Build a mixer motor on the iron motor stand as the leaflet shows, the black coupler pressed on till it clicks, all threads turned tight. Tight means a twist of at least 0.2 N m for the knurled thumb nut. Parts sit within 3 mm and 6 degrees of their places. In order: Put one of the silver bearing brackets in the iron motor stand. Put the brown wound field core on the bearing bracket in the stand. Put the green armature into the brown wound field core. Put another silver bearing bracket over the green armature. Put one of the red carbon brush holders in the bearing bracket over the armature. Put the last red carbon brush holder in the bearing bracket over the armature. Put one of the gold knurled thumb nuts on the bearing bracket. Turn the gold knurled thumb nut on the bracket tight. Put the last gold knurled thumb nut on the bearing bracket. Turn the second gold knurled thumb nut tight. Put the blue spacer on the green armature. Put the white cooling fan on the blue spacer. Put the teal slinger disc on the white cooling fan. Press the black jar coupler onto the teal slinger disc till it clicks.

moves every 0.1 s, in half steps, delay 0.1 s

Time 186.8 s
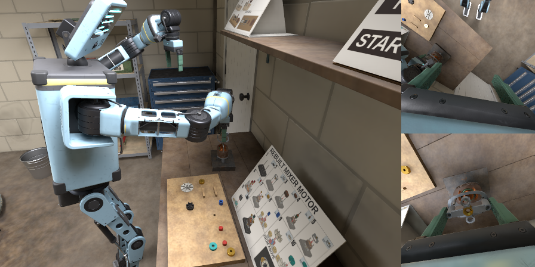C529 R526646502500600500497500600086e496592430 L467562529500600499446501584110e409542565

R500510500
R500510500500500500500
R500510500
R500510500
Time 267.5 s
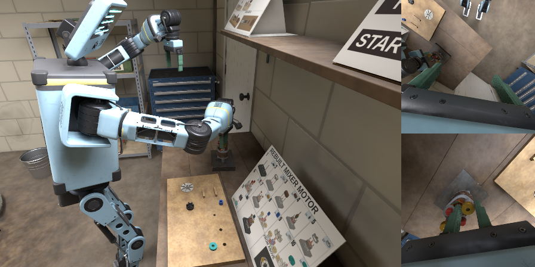C529 R526654492500600500460500408029e495599421 L467562529500600499446501584110e409542565

R498500500500380500500e504484499
R500500500500382500500
R502498500500386500500
R500502500500422500500
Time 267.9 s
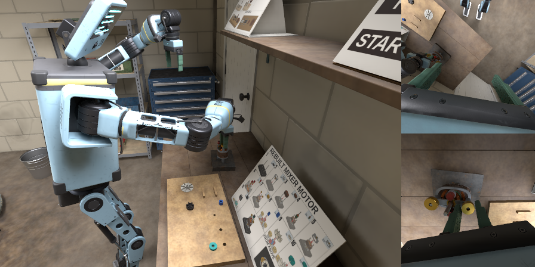C529 R526654493500600500546500411029e496596421 L467562529500600500446501584110e409542565

R500500500500468500500
hold
hold
R500500500500502500483
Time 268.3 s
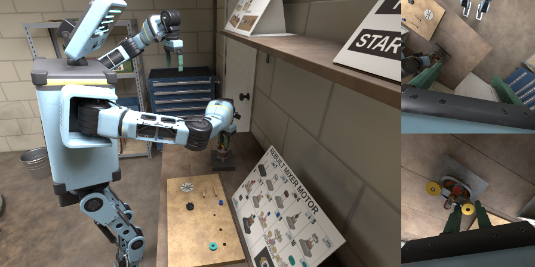C529 R526654493500600500574500433029e496596421 L467562529500600499446501584110e409542565

hold
hold
hold
hold
R500500500500520500500
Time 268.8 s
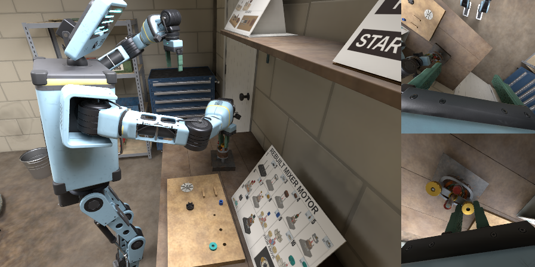C529 R526654493500600500574500432024e496596421 L467562529500600499446501584110e409542565

R500500500500546500500
R500500500500578498500
R500500500500604498500e500504500
R500500500500616500500
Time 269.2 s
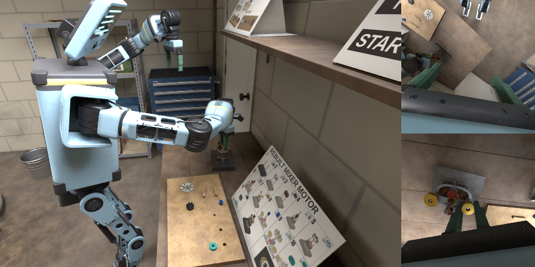C529 R526654493500600500528500404024e496597421 L467562529500600499446501584110e409542565

R500500500500620500500
R500500500500620500500
R500500500502620500500
R500500500502620500500
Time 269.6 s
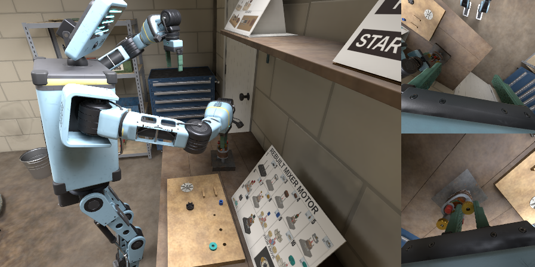C529 R526654493500600500443500418024e495599421 L467562529500600499446501584110e409542565

R500500500500620500500e498506502
R500500500500620500500
R500500500500620500500
R500500500500620500500
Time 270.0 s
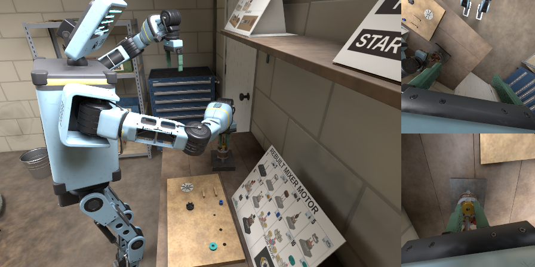C529 R526654493500600500402500482024e495601422 L467562529500600500446501584110e409542565

R500500500500620500500
R500502500500620500500
R500502500500622500500e496510501
R500502500500620500500
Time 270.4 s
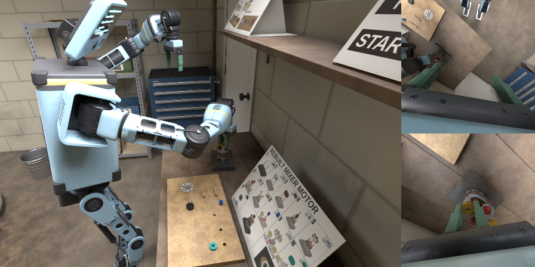C529 R526654493500600500424500565024e493605423 L467562529500600499446501584110e409542565

R500502500500620500500
R500502500500620500500
R500502500500620500500
R500502500500620500500
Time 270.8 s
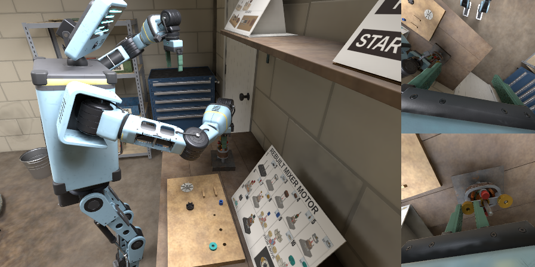C529 R526654493500600500515500599024e492609424 L467562529500600499446501584110e409543565

R500502500500620500500e491516505
R500502500500620500500
R500502500500618500500
R500502500500600500500
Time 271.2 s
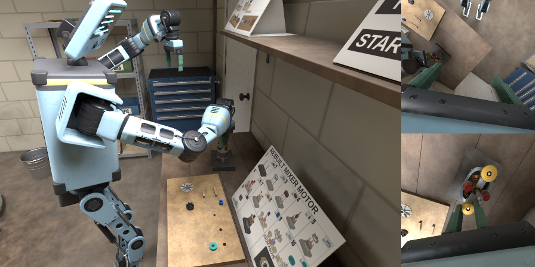C529 R526654493500600500580500559024e490611425 L467562529500600499446501584110e409542565

R500502500500576500500
R500502500500544500500
R500502500500518500500
hold
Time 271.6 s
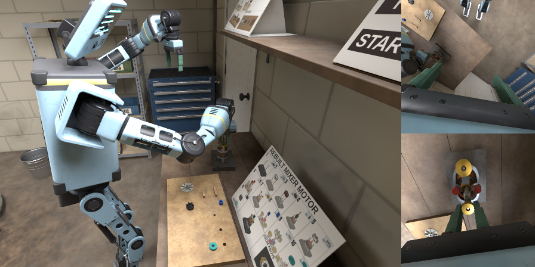C529 R526654493500600500599500516024e488614427 L467562529500600499446501584110e409542565

hold
R500502500500498500510
R500502500500498500506
R500500500500498500500
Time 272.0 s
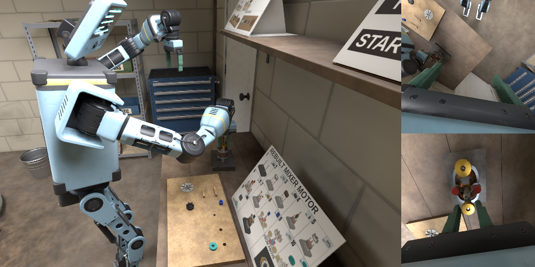C529 R526655493500600500599500516030e488615427 L467563529500600499446501584110e409543565

R500498500500480500500
R500498500500454500500e507486491
R500500500500422500500
R502498500500396500500
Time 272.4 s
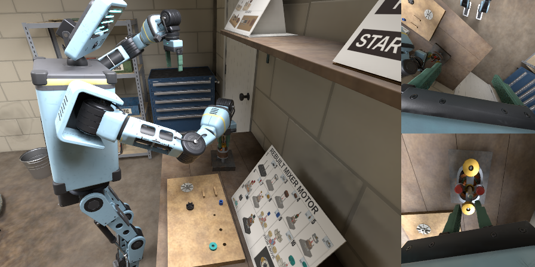C529 R526654493500600500588500547030e490612426 L467562529500600500446501584110e409542565

R500498500500384500500
R500498500500380500500
R500500500500380500500
R500500500500380500500e511478492
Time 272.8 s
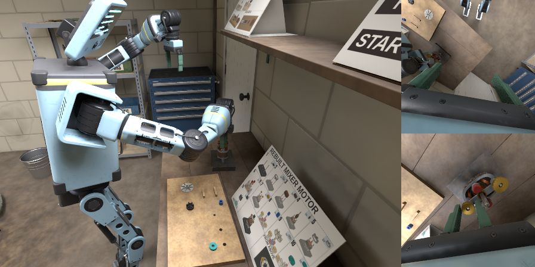C529 R526654493500600500520500598030e491609424 L467562529500600499446501584110e409542565

R500498500500380500500
R500498500500380500500
R500500500500380500500
R500500500498380500500
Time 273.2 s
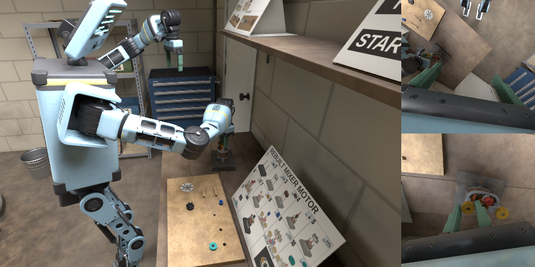C529 R526654493500600500436500577030e493605422 L467562529500600499446501584110e409542565

R500500500498380500500
R500500500500380502500e507480497
R500500500500380502500
R502498500500380500500
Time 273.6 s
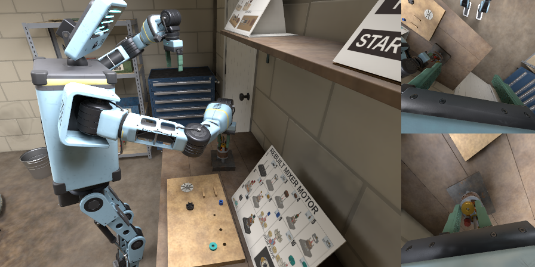C529 R526654493500600500400500498030e494601422 L467562529500600500446501584110e409542565

R500500500500380500500
R500500500500380500500
R500500500500380500500e505484495
R500500500500380500500
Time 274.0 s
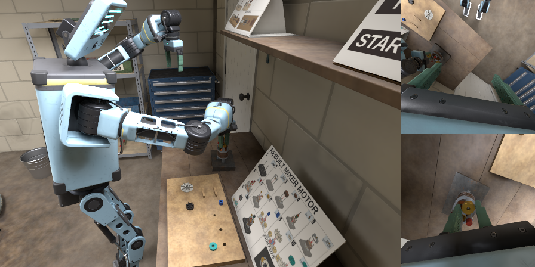C529 R526654493500600500431500428030e495600422 L467562529500600499446501584110e409542565

R500498500500380500500
R500500500500380500500
R500500500500380500500
R500500500500382500500
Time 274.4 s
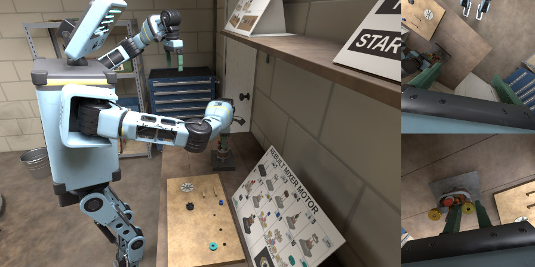C529 R526654493500600500524500403030e496597421 L467562529500600499446501584110e409542565

R500500500500398500500e505486497
R500500500500424500500
R500500500500456500500
hold
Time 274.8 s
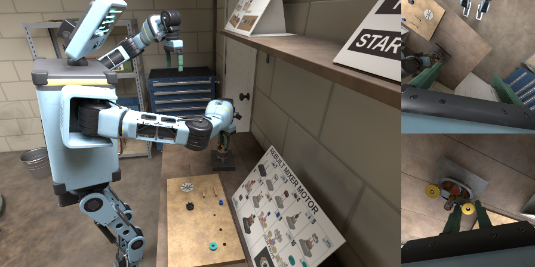C529 R526654493500600500572500430030e496595421 L467562529500600499446501584110e409543565

hold
R500500498500500500482
hold
R500500500
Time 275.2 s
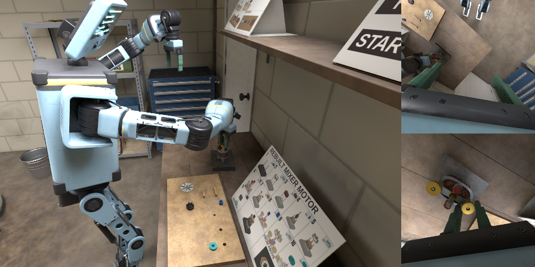C529 R526654493500600500574500433024e497595421 L467562529500600499446501584110e409543565

hold
R500500500500502500500
R500500500500524500500
R500500500500552500500
R500500500500582500500
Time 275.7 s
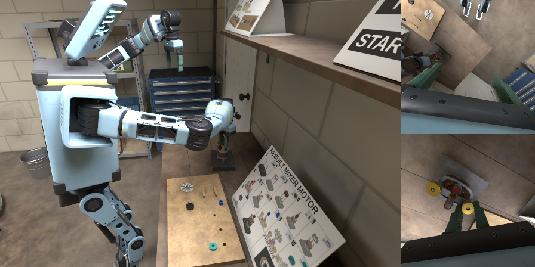C529 R526654493500600500565500424024e496596421 L467562529500600499446501584110e409543565

R502500500500606500500
R502500500500618500500
R502500500500620500500e498506500
R500500500500620498500
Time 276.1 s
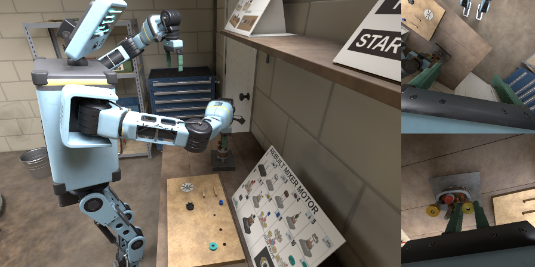C529 R526654493500600500504500400024e496598421 L467562529500600499446501584110e409543565

R500500500500620498500
R500500500500620500500
R500500500502620500500
R500500500502620500500e496508501
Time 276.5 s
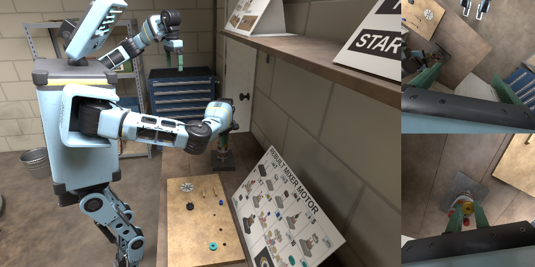C529 R526654493500600500418500443024e495601422 L467562529500600499446501584110e409543565

R500502500500620500500
R500502500500620500500
R500502500500620500500
R500502500500620500500
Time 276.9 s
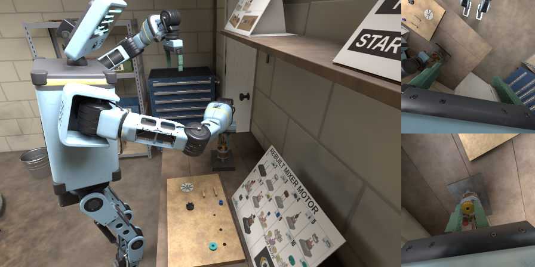C529 R526654493500600500402500518024e494602422 L467562529500600500446501584110e409542565

R500502500500620500500
R500502500500620500500e496512501
R500502500500620498500
R500502500500620498500
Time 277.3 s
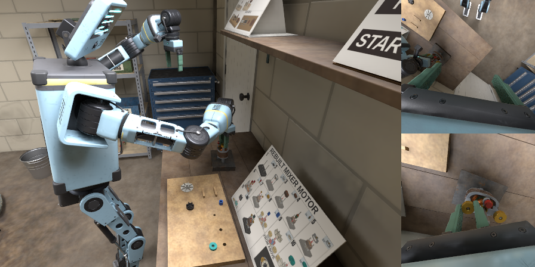C529 R526654493500600500453500588024e493605423 L467562529500600499446501584110e409542565

R500502500500620500500
R500502500500620500500
R500502500500620500500e491516505
R500502500500620500500
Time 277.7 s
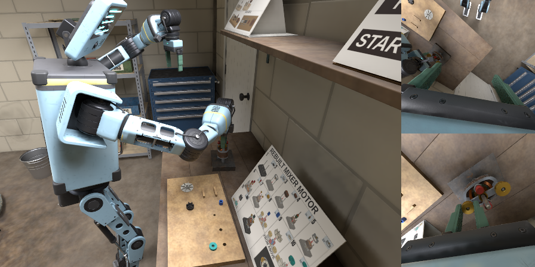C529 R526654493500600500549500587024e491610425 L467562529500600499446501584110e409542565

R500502500500620498500
R500502500500604498500
R500502500500582500500
R500502500502548500500
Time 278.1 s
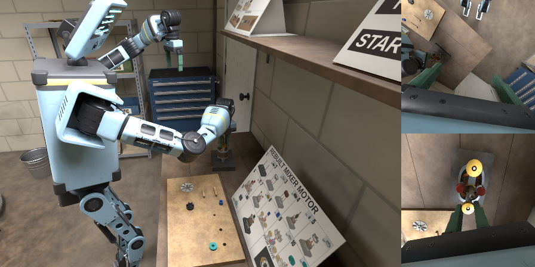C529 R526654493500600499595500531024e489613426 L467562529500600499446501584110e409543565

R500502500502518500500
R500502500500504500500
hold
R500502500500500500510
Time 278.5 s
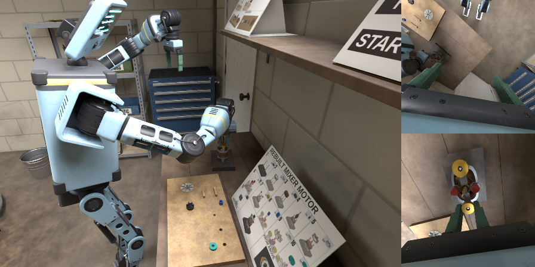C529 R526654493500600500600500509024e488615427 L467562529500600499446501584110e409543565

R500502500500500500506
hold
hold
R500498500500496500500e503492496
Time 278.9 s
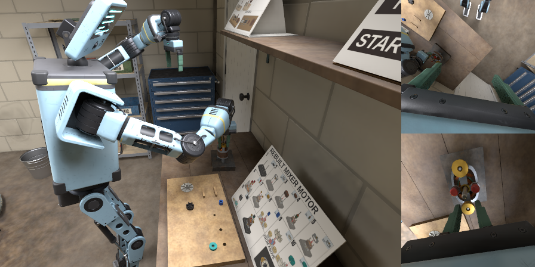C529 R526654493500600500600500509030e488615427 L467562529500600499446501584110e409543565

R500500500500476500500e505490493
R500500500500448500500
R500500500500418500500
R502496500500394498500
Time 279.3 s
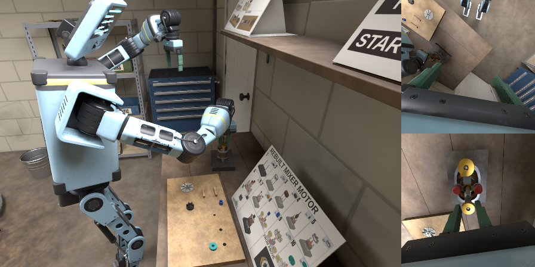C529 R526655493500600500596500528030e489613426 L467562529500600499446501584110e409543565

R500498500500384500500
R498500500500380502500e511478492
R500500500500380500500
R502500500500380500500
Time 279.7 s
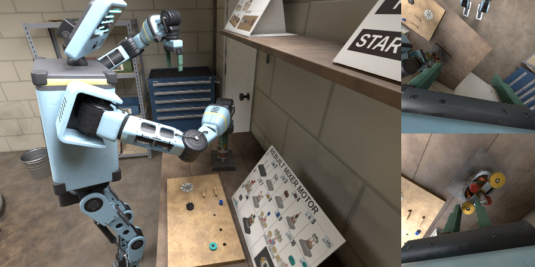C529 R526654492500600500533500594030e492608424 L467562529500600499446501584110e409542565

R500500500500380500500
R500500500500380500500
R500500500500380500500e509478495
R500500500498380500500
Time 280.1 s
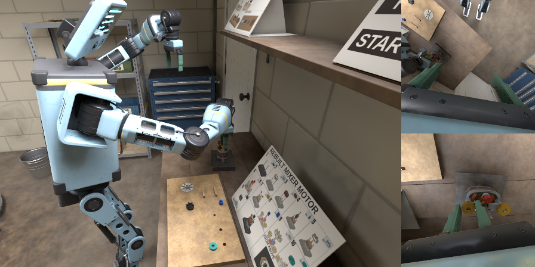C529 R526654493500600500457500590030e493606423 L467562529500600499446501584110e409542565

R500498500500380500500
R498500500500380500500
R500498500500380500500
R502500500498380500500
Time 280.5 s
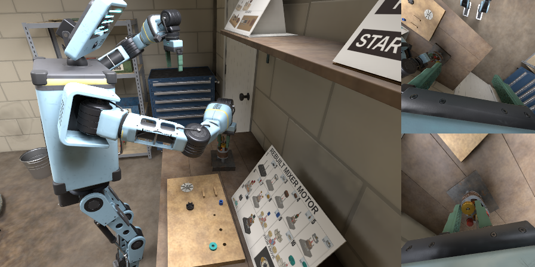C529 R526654493500600500401500512030e494602422 L467562529500600499446501584110e409542565

R500500500498380500500
R500500500500380500500e507482497
R502500500500380500500
R500500500500380500500
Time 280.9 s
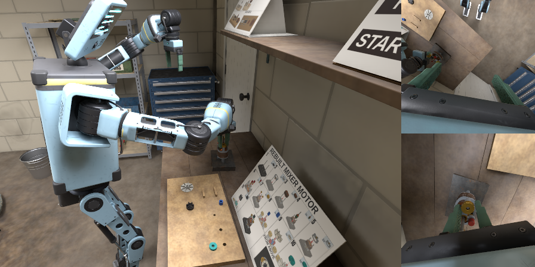C529 R526654493500600500421500438030e495600421 L467562529500600499446501584110e409542565

R498500502500380500500
R500500500500380500500
R500500500500380500500
R500500500500382500500e504484499
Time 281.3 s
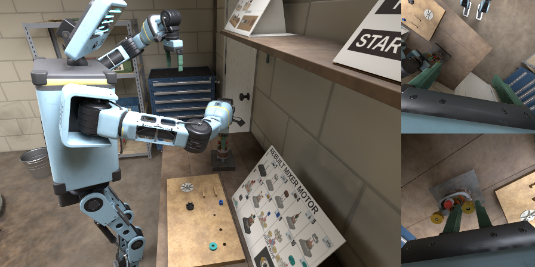C529 R526654493500600500510500401030e496597421 L467562529500600499446501584110e409542565

R500500500500398500500
R502498498500420500500
R500500498500452500500
R500500500500482500500
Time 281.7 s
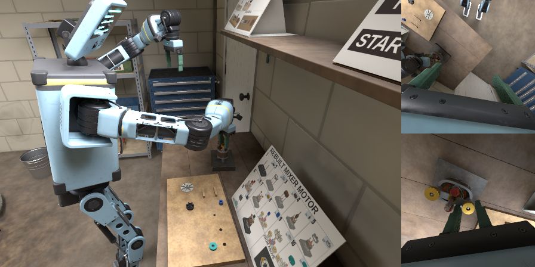C529 R526654493500600500568500426030e496595421 L467562529500600499446501584110e409542565

R500500500500496500500
hold
R500500500500500500482
hold
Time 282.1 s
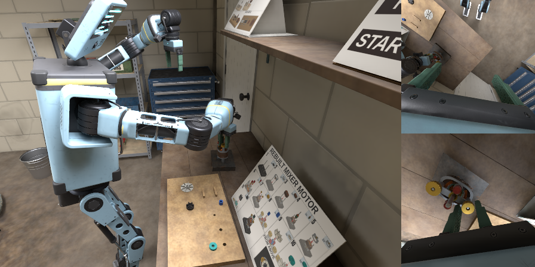C529 R526654493500600500574500433030e496595421 L467562529500600499446501584110e409542565

hold
hold
R500500500500504500500
R500500500500528500500
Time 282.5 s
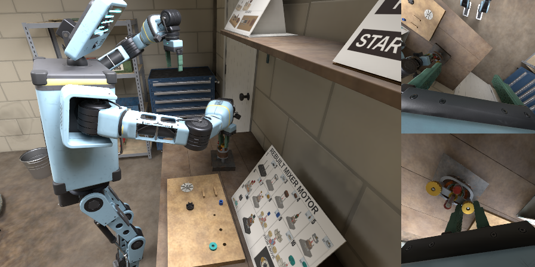C529 R526654493500600500574500432024e496595421 L467562529500600499446501584110e409542565

R500500500500562500500
R500500500500592500500
R500500500500610500500
R500500500500618500500e498506502
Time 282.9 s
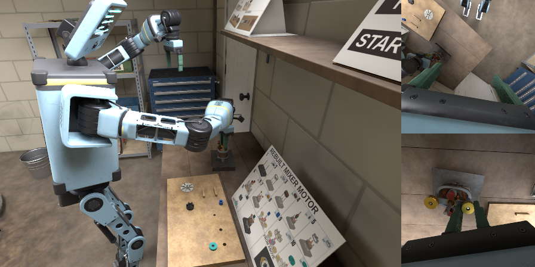C529 R526654493500600500531500405024e496596421 L467562529500600499446501584110e409542565

R500500500500620500500
R500500500500620500500
R500500500500620500500
R500500500500620500500
